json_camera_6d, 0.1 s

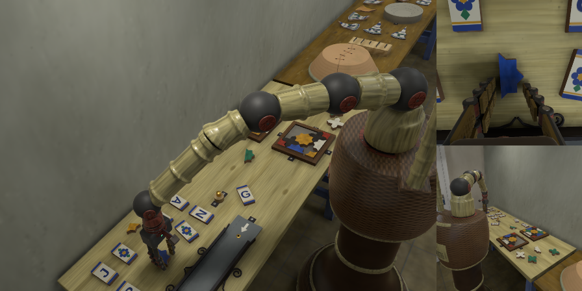R -178 374 1245, 9 74 67, 58 -58 57, 48. Base. Camera 1963, -8 -74 -67
{"arm": {"position": [-0.178, 0.374, 1.245], "rotation": [-0.812, -0.332, 0.481, 0.577, -0.585, 0.570], "gripper": 0.048}, "base": [0.000, 0.000, 0.000]}

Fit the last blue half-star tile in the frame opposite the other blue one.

{"arm": {"position": [-0.178, 0.374, 1.245], "rotation": [-0.812, -0.332, 0.481, 0.577, -0.585, 0.571], "gripper": 0.024}, "base": [0.000, 0.000, 0.000]}
